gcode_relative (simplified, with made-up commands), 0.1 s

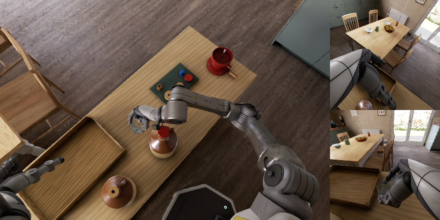R 603 -212 241, 18 56 -81, 95 -30 0, 20, tips 14 26 134, 17 76 135, 7 48 68, -11 47 60. L 649 48 633, 22 -70 -68, -78 -54 30, 104, tips 9 10 133, 25 -112 135, 7 -113 135, -11 -113 131. Camera 369 -45 1135, 17 -32 -93, -86 -51 2

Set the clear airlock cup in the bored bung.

T1 G91 G1 X-5.1 Y21.6 Z8.2 A0.3 B-0.2 C1.9 S4.7
